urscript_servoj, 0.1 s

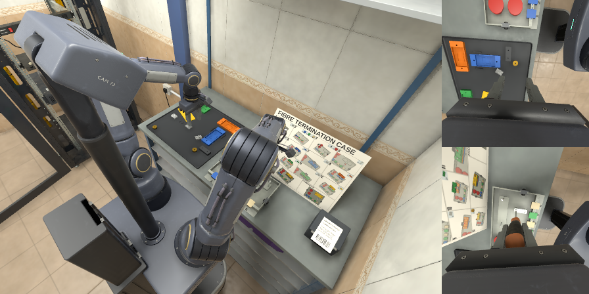R joints -41 23 -29 104 -10 61 94, 419 -138 191, 0 -1 -100, -96 -27 0, 29. L joints 21 9 34 107 -26 73 -67, 382 221 233, -1 0 -100, -100 0 1, 46. Torso joints 575. Base. Camera -74 -364 902, 48 44 -76, 69 -72 2
servoj([-0.7178, 0.4012, -0.4998, 1.8189, -0.1800, 1.0581, 1.6357]) # right
rq_move(188) # right
servoj([0.3663, 0.1532, 0.5966, 1.8721, -0.4500, 1.2671, -1.1753]) # left
rq_move(148) # left
set_torso([0.575])
set_base([0.000, 0.000, 0.0000])

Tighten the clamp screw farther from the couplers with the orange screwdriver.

servoj([-0.6413, 0.3873, -0.3972, 1.8181, -0.2244, 1.0650, 1.2167]) # right
rq_move(255) # right
set_base([0.000, 0.000, 0.0005])
